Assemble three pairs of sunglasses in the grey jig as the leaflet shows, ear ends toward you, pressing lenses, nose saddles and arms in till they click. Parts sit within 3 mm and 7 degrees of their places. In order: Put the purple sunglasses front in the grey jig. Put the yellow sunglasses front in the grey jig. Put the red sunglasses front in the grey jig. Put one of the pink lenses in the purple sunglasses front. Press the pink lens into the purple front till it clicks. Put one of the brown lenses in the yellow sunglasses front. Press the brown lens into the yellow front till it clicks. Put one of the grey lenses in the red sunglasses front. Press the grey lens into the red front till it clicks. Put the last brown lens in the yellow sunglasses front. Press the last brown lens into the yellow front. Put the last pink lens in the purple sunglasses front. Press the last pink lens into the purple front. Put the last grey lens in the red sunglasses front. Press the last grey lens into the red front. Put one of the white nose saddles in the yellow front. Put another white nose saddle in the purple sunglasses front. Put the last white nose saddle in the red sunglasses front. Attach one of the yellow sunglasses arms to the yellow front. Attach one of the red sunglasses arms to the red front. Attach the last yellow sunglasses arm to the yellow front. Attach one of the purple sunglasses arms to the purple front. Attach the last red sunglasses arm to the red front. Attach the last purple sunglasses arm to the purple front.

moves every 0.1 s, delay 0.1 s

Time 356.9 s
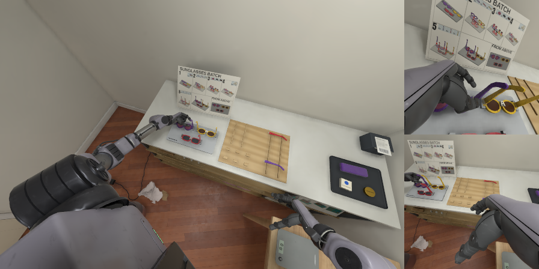C565 R565644238443582497545534582096t515488623i526605624m505606625r484606622l460602603e559637154 L476703368578559477487479403015t515474625i522433625m505456573r489460565l473462559e403636289 E546565

L492483507500496516500
L497495507500494520500
L498500506500493521500
L496501505500494520500
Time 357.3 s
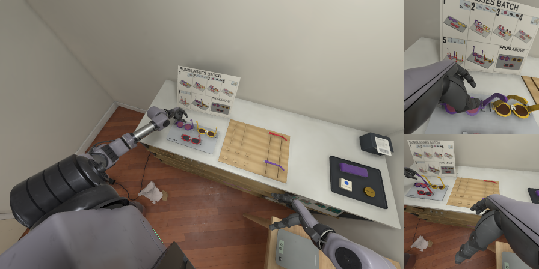C565 R565644238443582497545534582096t515488623i526605624m505606625r484606622l460602603e559637154 L471698371563576482499478402015t515474625i522433625m505457574r489460566l473462559e398634288 E546565

L495501504500495518500
L496501503500497511500
hold
hold
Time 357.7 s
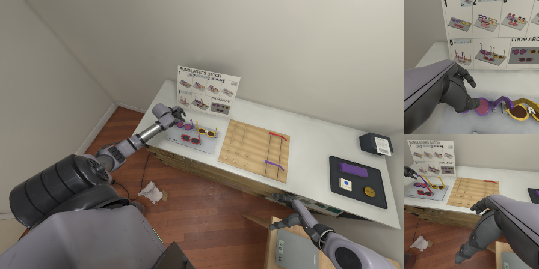C565 R565644238443582497545534582096t515488623i526605624m505606625r484606622l460602603e559637154 L469698373547587486509479403015t515474625i522433625m505457574r489460566l473462559e404638287 E546565

hold
hold
B505499495
B514499487
B524498476
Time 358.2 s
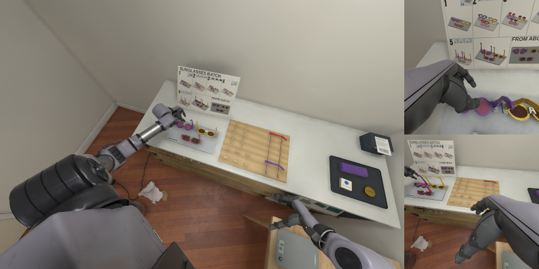C565 R565644238443582498546534582096t515488623i526605624m505606625r484606622l460602603e559637154 L469698373546587485509479403015t515474625i522433625m505457574r489460566l473462559e405638287 E546565

B534496466
B543494457
B551493449
L502500501 B557492443
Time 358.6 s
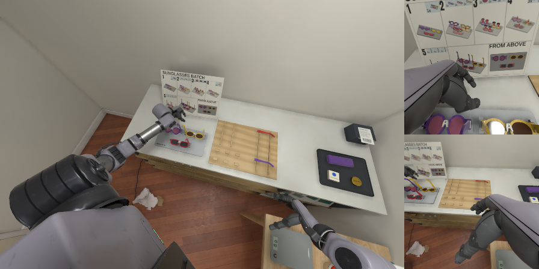C565 R568645241443582498546534582096t515488623i526605624m505606625r484606622l460602603e561638157 L472699377546587485508479403015t515474625i522433625m505457574r489460566l473462559e408638292 E546565

B562491438
B566490434
B567490433
B567490432
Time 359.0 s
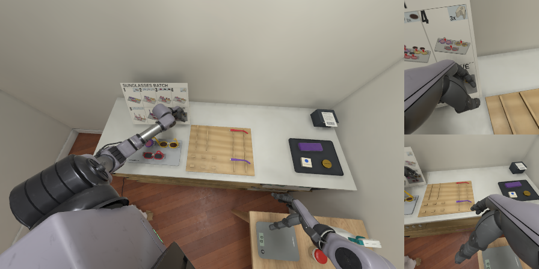C565 R571644243443582498546534582096t515488623i526605624m505606625r484606622l460602603e564637159 L475698379547587486509479403015t515474625i522433625m505457574r489460566l473462559e411638292 E546565

L500500499 B566489432
B564490435
B560491440
B554492446
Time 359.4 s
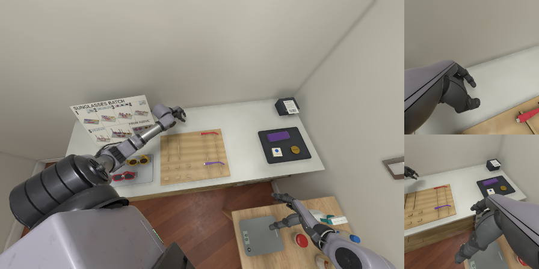C565 R569644239443582499547534582096t515488623i526605624m505606625r484606622l460602603e561637155 L476698376546587485507479403015t515474625i522433625m505457574r489460566l473462559e410638291 E546565

B547493453
B537495462
B527497472
B518498481
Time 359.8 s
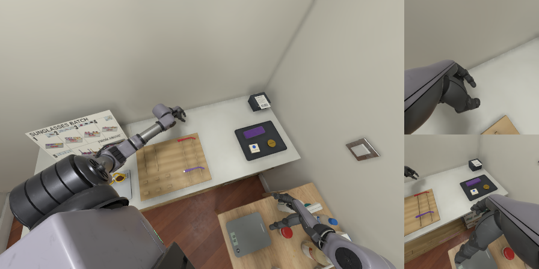C565 R571645237443582498546534582096t515488623i526605624m505606625r484606622l460602603e564639152 L476699372546587485509479403015t515474625i522433625m505457574r489460566l473462559e411639286 E545565

B509499491
hold
hold
hold
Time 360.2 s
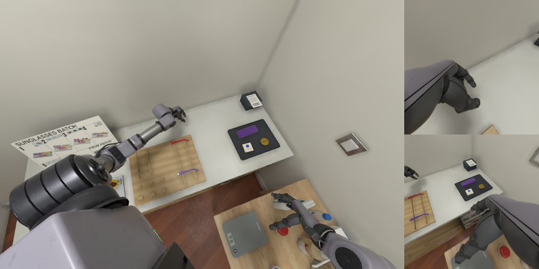C565 R566644240443582497545534583096t515488623i526605624m505606625r484606622l460602603e560637156 L469698374547587486510479403015t515474625i522433625m505457574r489460566l473462559e405638288 E546565

hold
L494502486500497509500
L488504470500494518500
L485507457500492528500
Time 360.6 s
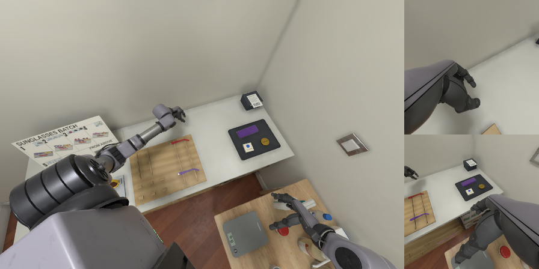C565 R566644240443582497545534583096t515488623i526605624m505606625r484606622l460602603e560637156 L468698372542590487512480403015t515474625i522433625m505457574r489460566l473462559e405639286 E546565

L484507454500490535500
L488507458500488539500
L491510462500487541500
L496517466499488539500
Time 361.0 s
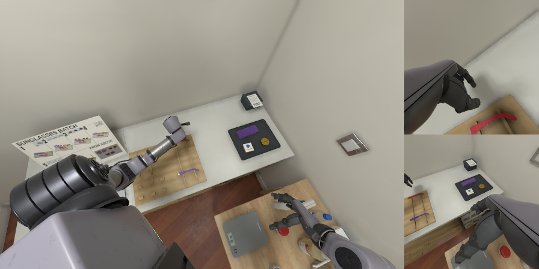C565 R566644240443582497545534583096t515488623i526605624m505606625r484606622l460602603e560637156 L459702354498600490534492406015t515474625i522433625m505457574r489460566l473462559e419648270 E546565

L498523469499489536500
L500521477500492529500
L500515485500496520500
L500507493500498510500
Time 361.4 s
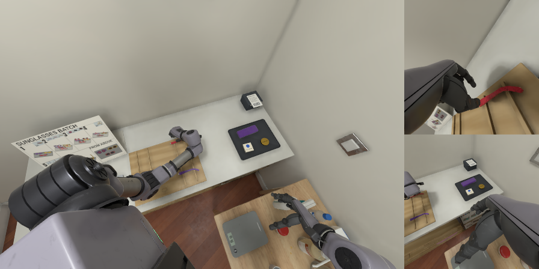C565 R566644240443582497545534583096t515488623i526605624m505606625r484606622l460602603e560637156 L456709342452586486547513413015t515474625i522433625m505457574r489460566l473462559e443651264 E546565

hold
hold
hold
hold
hold
